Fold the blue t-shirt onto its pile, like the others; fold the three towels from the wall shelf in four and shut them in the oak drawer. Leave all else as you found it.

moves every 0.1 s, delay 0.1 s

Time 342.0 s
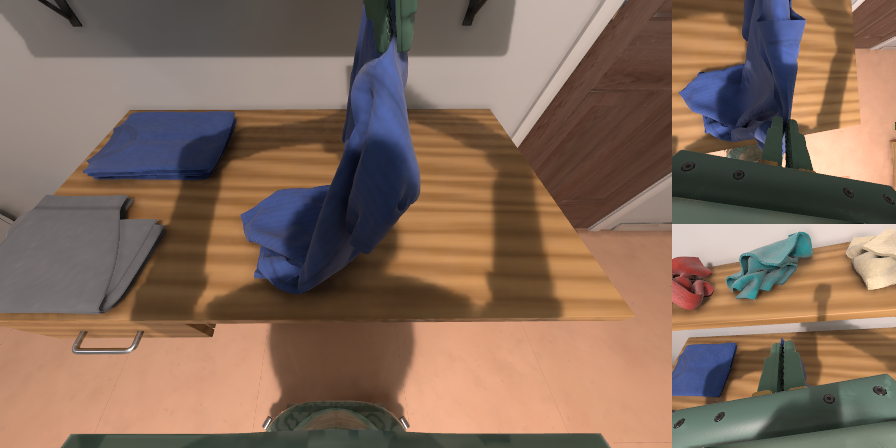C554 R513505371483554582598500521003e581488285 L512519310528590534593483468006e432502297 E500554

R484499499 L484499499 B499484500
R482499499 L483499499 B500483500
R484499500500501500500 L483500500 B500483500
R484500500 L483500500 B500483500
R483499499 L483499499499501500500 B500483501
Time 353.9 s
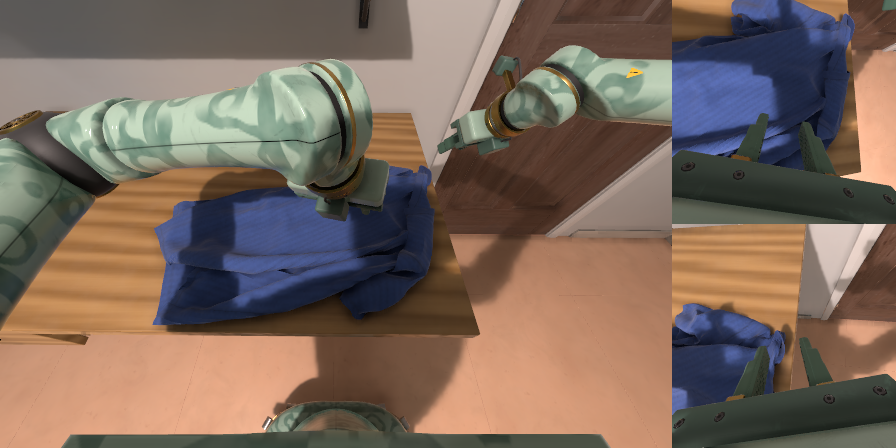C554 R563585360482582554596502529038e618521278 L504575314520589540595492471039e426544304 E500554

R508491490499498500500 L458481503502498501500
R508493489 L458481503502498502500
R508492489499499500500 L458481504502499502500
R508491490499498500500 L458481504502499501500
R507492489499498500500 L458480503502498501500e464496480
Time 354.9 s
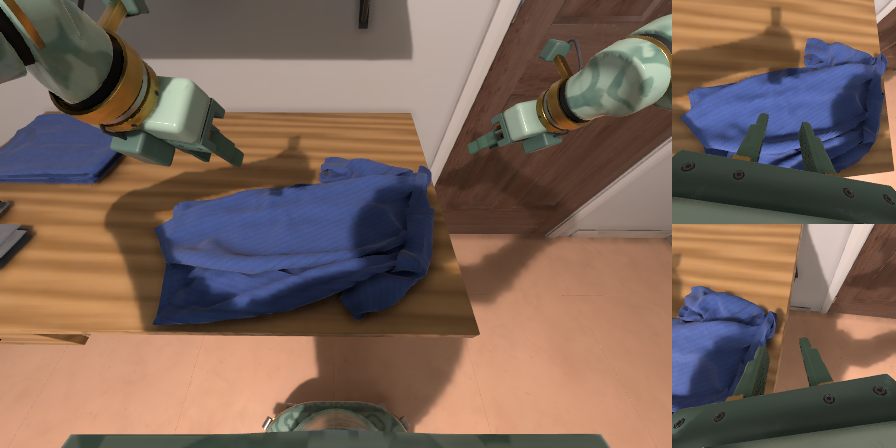C554 R572576349479584550594503535038e627520265 L459554318516586548597496475039e386535284 E500554

R508492490499498501500 L459480503502498501500
R508492489499498500500 L459480503502498501500
R508491489499499500500 L459481503502499501500
R508492490499499500500 L459481504502499501500
R508492490499498500500 L458481504503498501500
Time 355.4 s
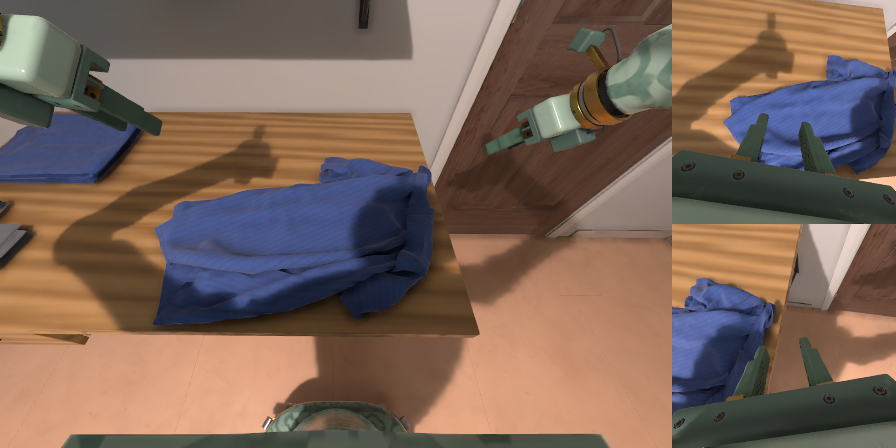C554 R576572344476585548592505538038e630521259 L436543320513584553597499478039e373533268 E500554

R507492490499498500500 L462482503503498501500
R504495493499499500500 L476488501
hold
hold
L500500500
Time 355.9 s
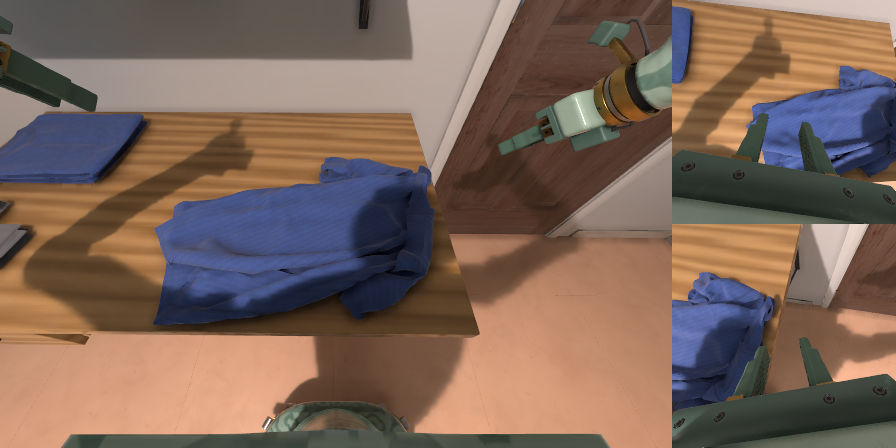C554 R578569341475585546592505540038e632522255 L423537321512583555598500479039e368533258 E500554

hold
B500504500
B500511500
R499499500 B499520499
B499528499
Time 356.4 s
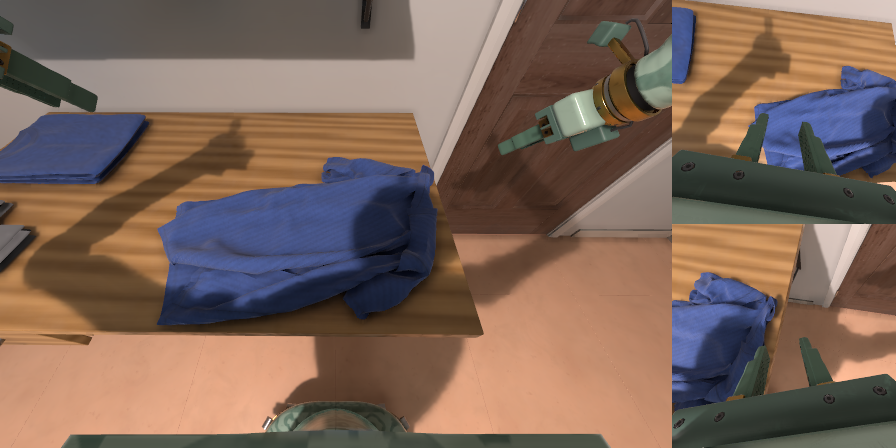C554 R578570341475585546592505540038e633522255 L423537321511583555598500480039e368533258 E500554

B499535500
B499541500
B498546499
B498552499
B498556500
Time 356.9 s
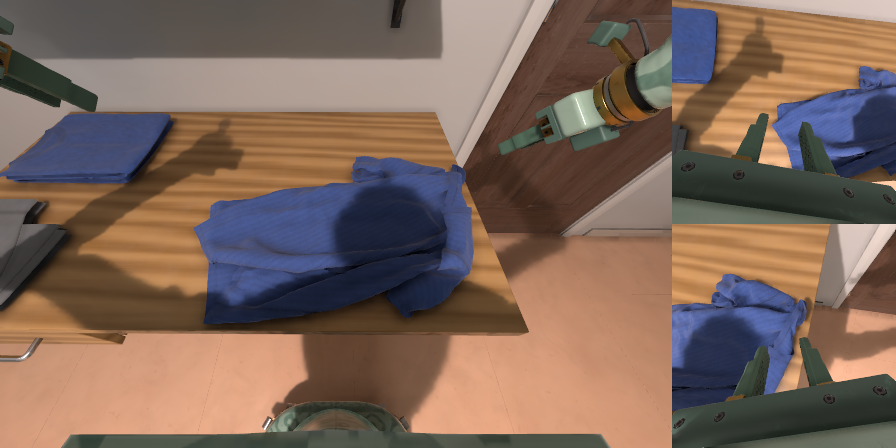C554 R578570341475585546592505540038e635522255 L423537321511583555598500480039e370533258 E500554

L499500500 B498560500
B498562499
B498562499
B498562499
B498562499
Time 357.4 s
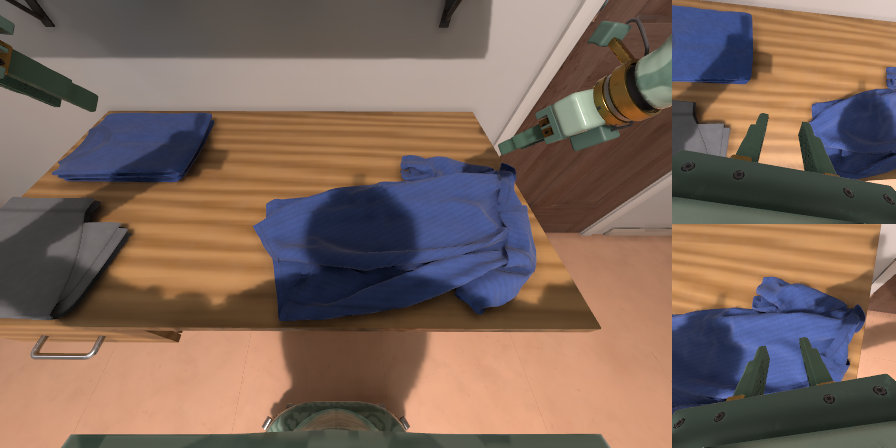C554 R579569341475585546592505540038e636522255 L423537322511583555598500480039e371533258 E500554

B498560499
B498556500
B498551500
B499546499
B499540499
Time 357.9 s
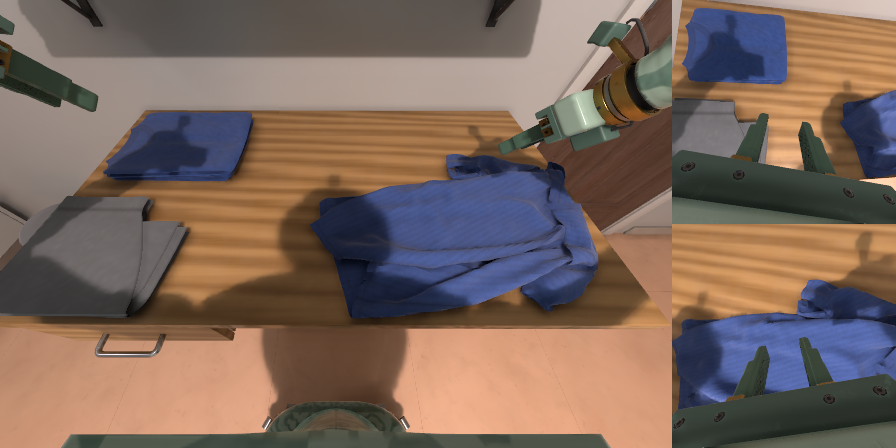C554 R579569341475585546592505540038e635522255 L423537322512583555598500480039e371533258 E500554

B499534500
B499526500
B499518500
B499511500
hold
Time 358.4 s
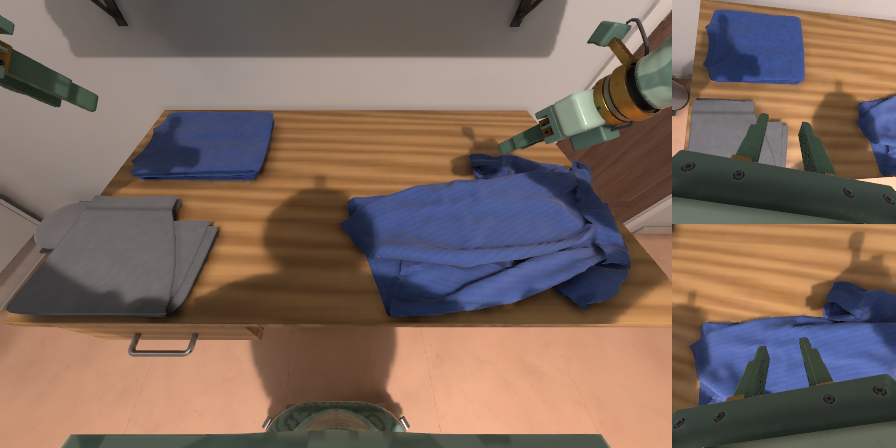C554 R579569341475585546592505540038e633522255 L423537322512583555598500480039e369533258 E500554

hold
hold
hold
hold
R482507496499499499500
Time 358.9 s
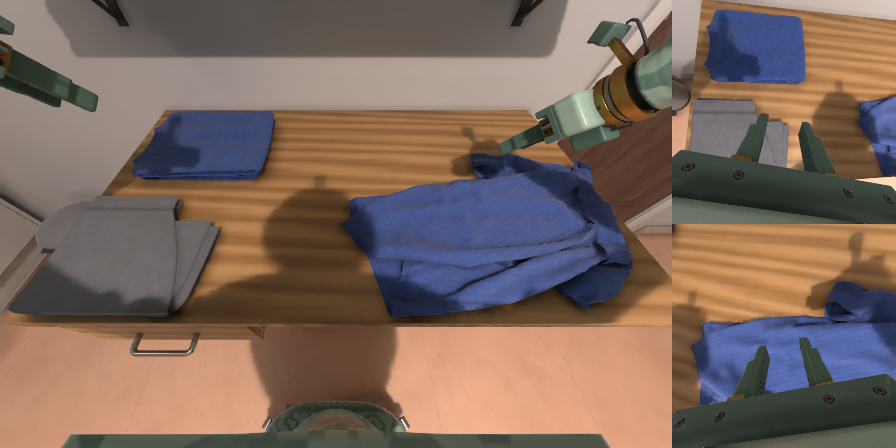C554 R579569341475585546592505540038e632522255 L423537322511583555598500480039e368533258 E500554

R464515493498498498500
R456518492498497497500
R457518492498497498500
R458518492498497498500e481491528
R457517492497497498500
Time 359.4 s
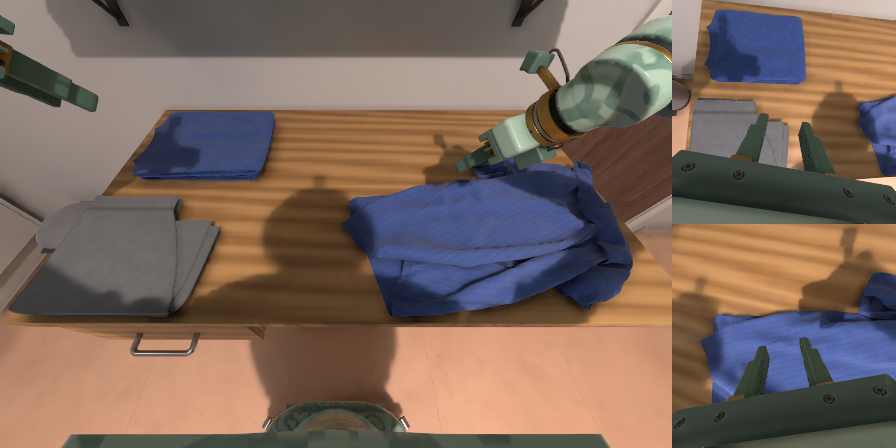C554 R559578338477588542590503543038e627519265 L423537322511583555598500480039e368533258 E500554

R457517492497497498500
R457518492498496498500
R458517492498496498500
R458517492498497498500e468498529
R458517492498497498500e465499528
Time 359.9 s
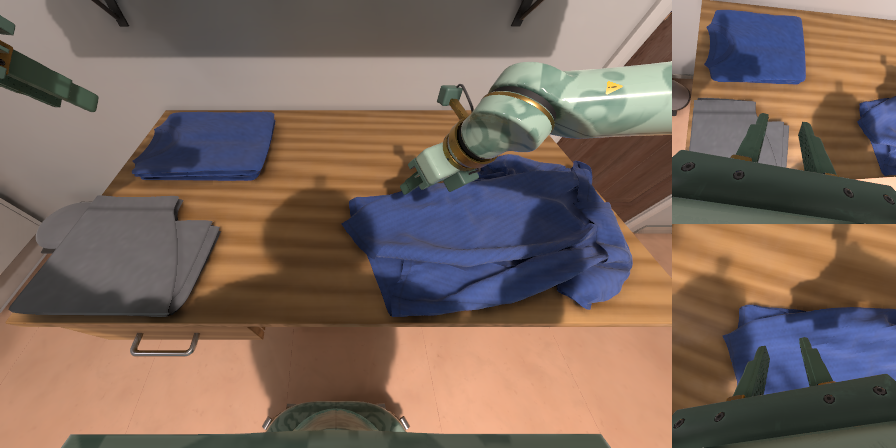C554 R536588333478591536587501549038e612517282 L423537322511583555598500480039e368533258 E500554

R458517491498497498500e462503527
R458517492498497498500e462507525
R458517492497497498500e459508523
R457517491497497499500e458508520
R460516492498497499500
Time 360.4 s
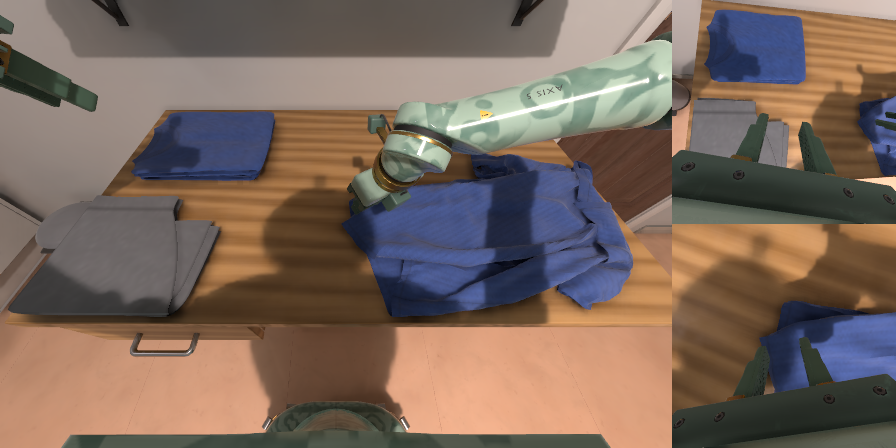C554 R513597329481593530585500553038e591518296 L423537321511583555598500480039e368533258 E500554

R476510495
hold
hold
R501499500500500500500
hold
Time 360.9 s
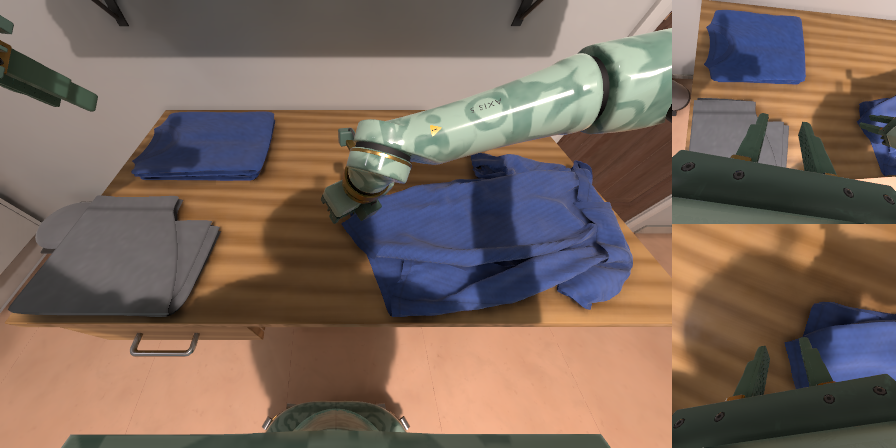C554 R504601327481594529584500555038e581521301 L423537322511583555598500480039e368533258 E500554

R501501499
R504512495
R505522492
R504517494
hold
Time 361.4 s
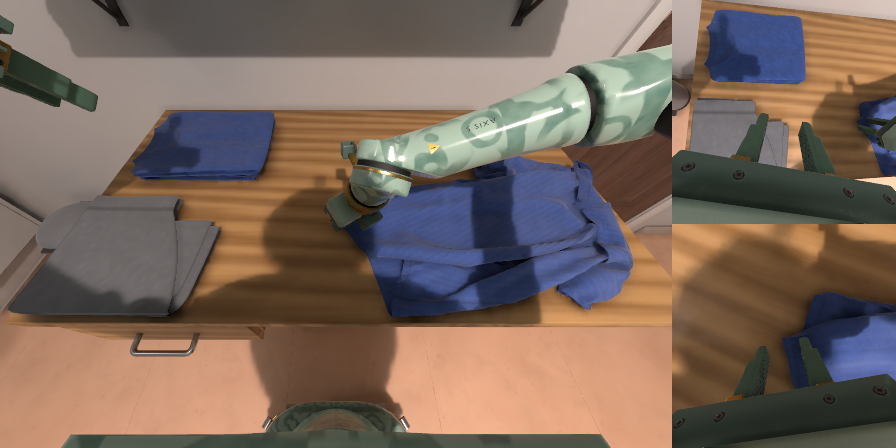C554 R506607325481594529584500555038e581524301 L423537322511583555598500480039e368533258 E500554

hold
R500500499
hold
R500504500
R500507500
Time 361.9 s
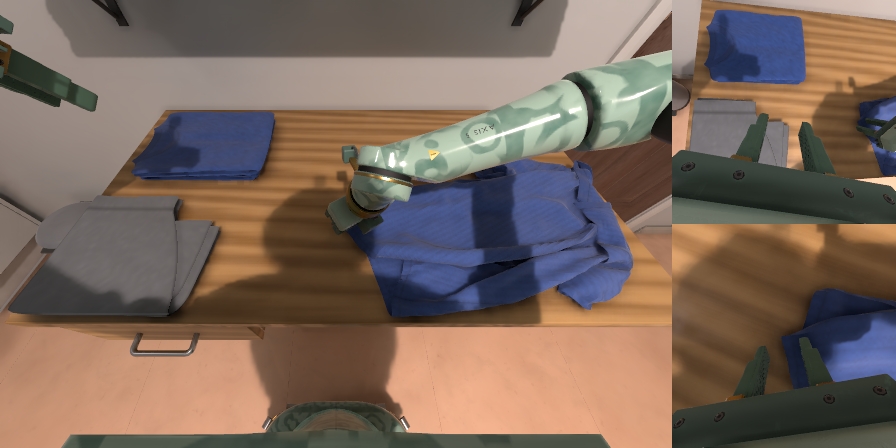C554 R506608325481594529583500555038e581525302 L423537322511583555598500480039e368533258 E500554

R500509499
R500508499
hold
R500501500
hold
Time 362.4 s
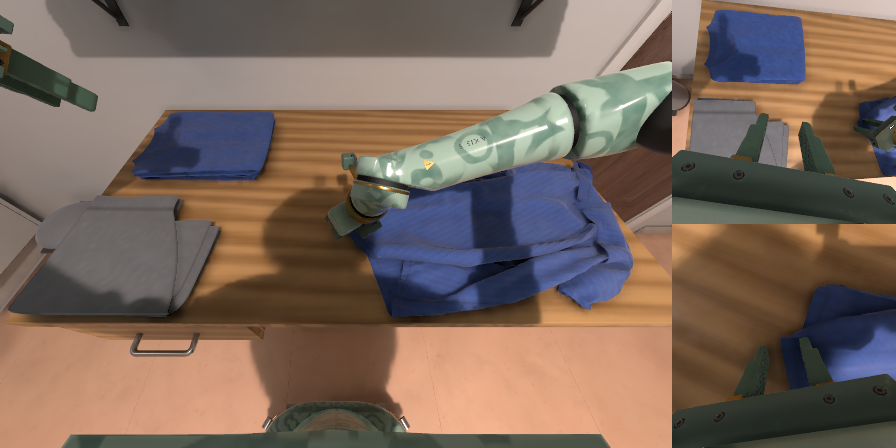C554 R506612325481594529584500555038e581528302 L423537322511583555598500480039e368533258 E500554

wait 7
R501501500500500500494
R502502501500500500487
R502502501
R502501501500500500494
R503502501
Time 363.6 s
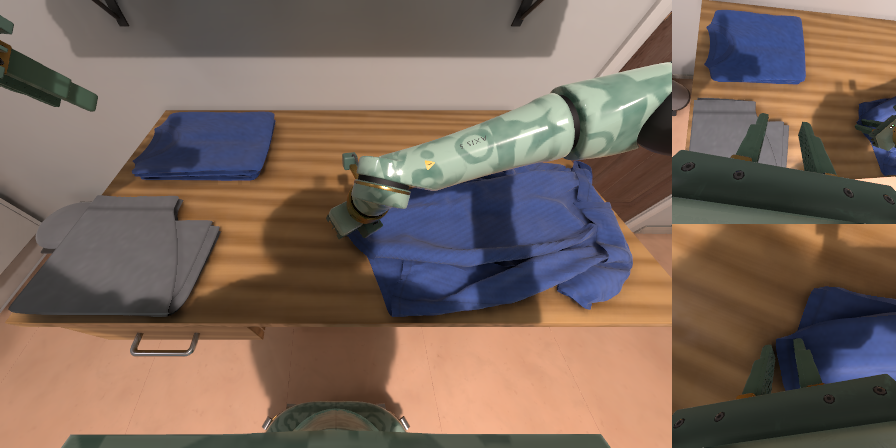C554 R507612326481594529583499555020e581528302 L423537322511583555598500480039e368533258 E500554

R502502501500500500490
R502501501500500500490
R502501501499500501497
R503502501
R503502502500500500500
